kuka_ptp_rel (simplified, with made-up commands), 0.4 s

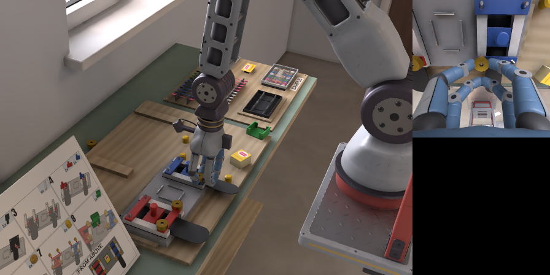R joints -2 39 136 2 5 89, 629 13 67, 0 0 -100, 3 -100 0, 17, tips 18 -16 145, 18 17 146, -18 5 145, -18 -5 145. Torso joints 462. Camera 245 1003 899, 30 -77 -56, -91 -40 6

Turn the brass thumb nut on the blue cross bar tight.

PTP_REL {A1 -0.87, A2 0.03, A3 -0.02, A4 -1.21, A5 -0.25, A6 18.46}
GRIP(2.2)
